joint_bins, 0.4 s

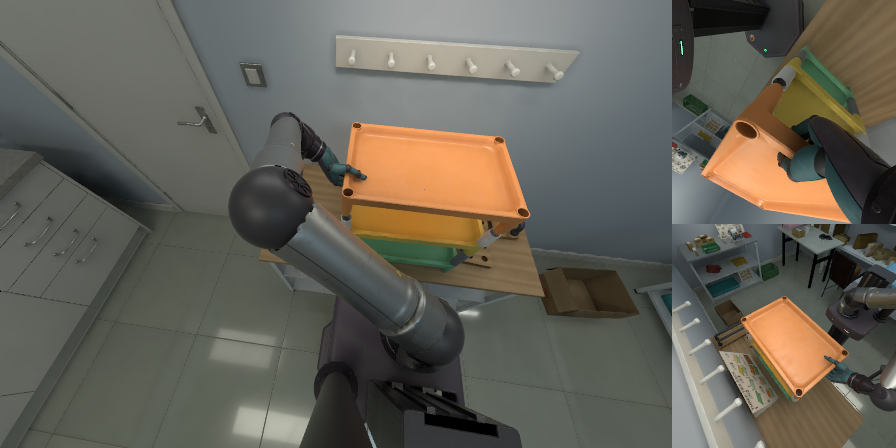R joints -72 51 -51 82 -7 87 -64, 438 146 465, 1 -100 -4, -3 4 -100, 0, tips 16 50 120, 20 63 124, 5 63 124, -13 63 121, -27 63 109. Torso joints 870. Base. Camera 7 165 958, 48 7 -88, 14 -99 0

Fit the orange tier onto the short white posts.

128 132 130 131 130 123 130 0 128 128 128 128 128 128 128 128 128 128 128 128 128 128 128 128 128 128 128
